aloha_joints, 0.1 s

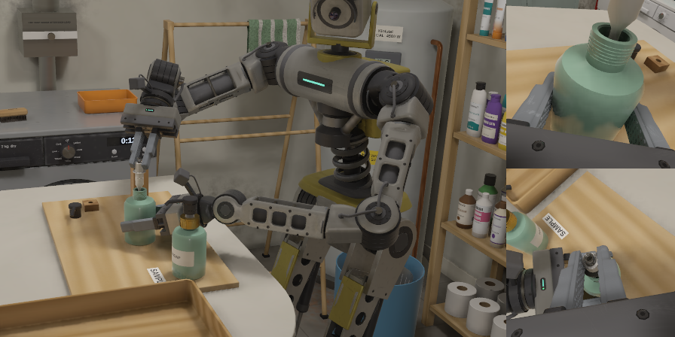R joints 64 23 -51 99 -127 77 19, 555 -10 182, 54 47 -70, 66 -75 0, 15. L joints 42 28 -60 91 -139 18 9, 566 -18 56, 64 -72 -26, -75 -66 0, 63. Torso joints 431. Base. Camera 1234 1238 653, -58 -75 -32, -80 60 4
[0.736, 0.490, -1.054, 1.592, -2.430, 0.306, 0.150, 0.57, 1.118, 0.399, -0.890, 1.730, -2.225, 1.336, 0.325, 0.14, 0.431, 0.000, 0.000, 0.000]

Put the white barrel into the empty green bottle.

[0.737, 0.490, -1.054, 1.592, -2.430, 0.305, 0.150, 0.48, 1.084, 0.408, -0.904, 1.736, -2.247, 1.304, 0.322, 0.08, 0.431, 0.000, 0.000, 0.000]
